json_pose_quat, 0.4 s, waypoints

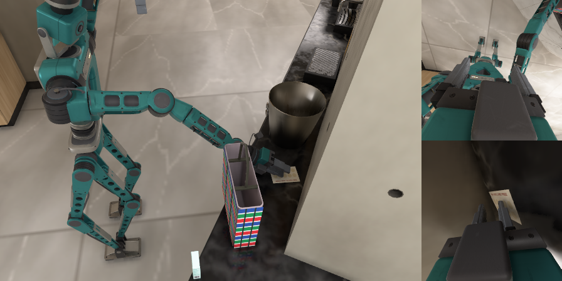R 765 -352 910, 86 -24 -45, -38 28 -88, 30. L 324 -18 1404, 0 0 -100, 0 -100 0, 94. Camera 408 -1029 1830, 9 68 -73, 99 -13 0
{"right": {"position": [0.765, -0.352, 0.910], "rotation": [0.349, -0.456, 0.719, -0.391], "gripper": 0.030}, "left": {"position": [0.324, -0.018, 1.404], "rotation": [0.001, 1.000, 0.000, 0.001], "gripper": 0.094}}

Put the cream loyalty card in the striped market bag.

{"right": {"position": [0.715, -0.323, 0.904], "rotation": [0.360, -0.484, 0.707, -0.368], "gripper": 0.032}, "left": {"position": [0.325, -0.018, 1.404]}}
